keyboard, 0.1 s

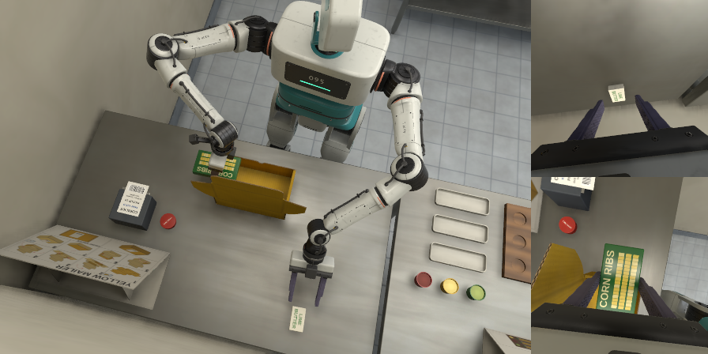R -157 1298 534, -18 98 4, 21 0 98, 85. L 128 1357 103, -12 74 -66, 98 0 -18, 73. Base. Camera 2272, 0 93 35, 100 0 0

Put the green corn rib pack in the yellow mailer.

R> d21 f1 s6 e1 x10
